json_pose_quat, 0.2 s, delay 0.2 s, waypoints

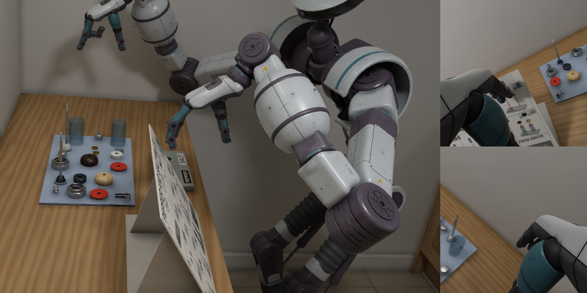R 685 -452 286, 0 0 -100, 100 0 0, 83, tips 21 -14 152, 22 125 154, 8 55 93. L 564 210 251, 0 0 -100, -100 0 0, 119, tips 22 14 152, 30 -130 154, 6 -130 154. Base. Camera 1038 1367 809, -38 -83 -42, -92 36 13
{"right": {"position": [0.685, -0.452, 0.286], "rotation": [0.001, -0.707, -0.707, 0.000], "gripper": 0.083, "thumb": [0.021, -0.014, 0.152], "index": [0.022, 0.125, 0.154], "middle": [0.008, 0.055, 0.093]}, "left": {"position": [0.564, 0.210, 0.251], "rotation": [0.000, -0.707, 0.707, 0.001], "gripper": 0.119, "thumb": [0.022, 0.014, 0.152], "index": [0.030, -0.130, 0.154], "middle": [0.006, -0.130, 0.154]}, "base": [0.000, 0.000, 0.000]}

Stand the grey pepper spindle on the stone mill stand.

{"right": {"position": [0.685, -0.452, 0.287], "rotation": [0.000, -0.707, -0.707, 0.000], "gripper": 0.084, "index": [0.022, 0.130, 0.153]}, "left": {"position": [0.563, 0.211, 0.252], "rotation": [0.000, -0.707, 0.707, 0.000]}, "base": [-0.028, 0.057, -0.017]}
